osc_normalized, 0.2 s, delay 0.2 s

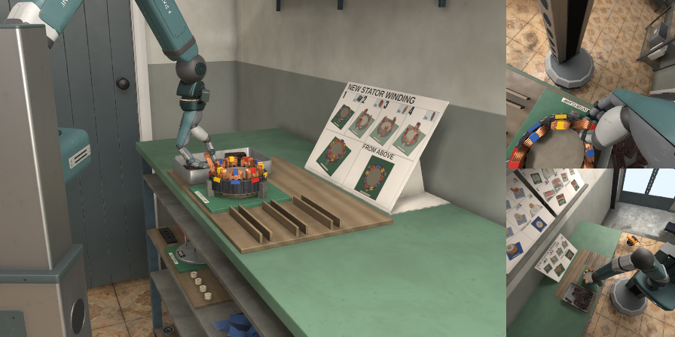R 355 -321 108, 9 -60 -80, -11 79 -60, 7, tips 15 35 124, 23 56 124, 6 58 124. Base. Camera -871 -470 462, 96 3 -29, 3 -100 -1

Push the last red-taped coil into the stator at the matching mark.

[-0.001, -0.014, 0.002, 0.004, 0.005, -0.014, 0.84, -0.006, -0.050, 0.012, 0.004, 0.028, 0.006, 0.002, 0.023, 0.003, 0.000, 0.000, 0.000]
